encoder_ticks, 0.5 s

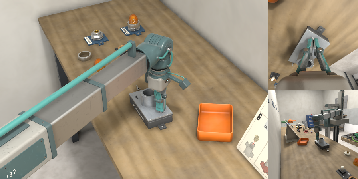R joints 59 88 175 175 0 -88 -94, 471 -690 66, 0 0 -100, -58 81 0, 2. Torso joints 650. Base. Camera -614 -218 971, 77 -27 -57, -38 -92 -7
2715,3050,175,175,2048,1043,977,2,650,0,0,2048

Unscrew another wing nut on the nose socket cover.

2715,3050,174,174,2048,1046,171,0,650,0,0,2048
